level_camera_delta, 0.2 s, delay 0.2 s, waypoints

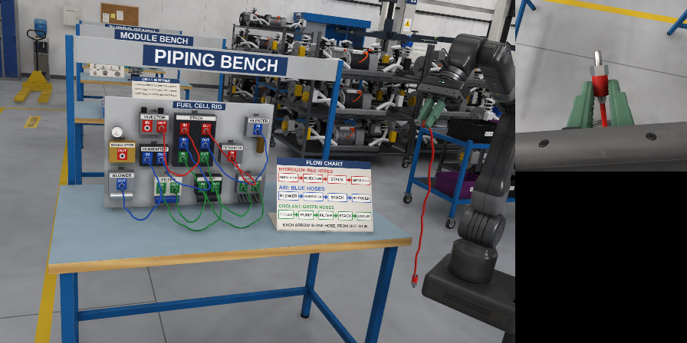R 450 173 1136, -45 83 -33, -59 0 80, 15. Base. Camera 753, 3 30 95, 99 -11 0

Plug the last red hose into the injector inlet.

R500500500500500500485 B501502499
